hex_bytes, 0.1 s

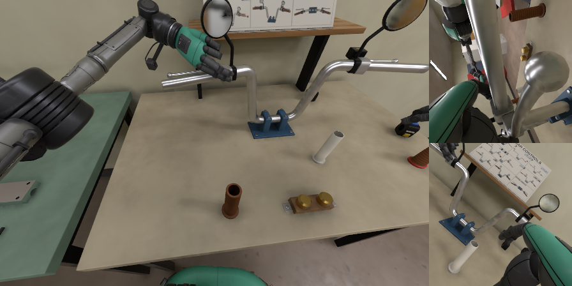R 431 239 213, -14 89 44, -28 -46 84, 93, tips 15 -7 125, 24 100 125, 6 101 125, -10 40 66, -21 39 60. L 19 194 463, 83 48 28, -33 1 94, 68, tips 20 -10 124, 24 -93 127, 8 -92 125, -10 -43 56, -22 -42 51. Base. Head 3 37. Camera 456, -1 74 67, 100 1 0

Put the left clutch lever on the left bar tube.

80080080080080080008B80080080080080080080080080080080080080080080080F8017E880080080073C800800800800800800800800800800800800800800800800800800800800
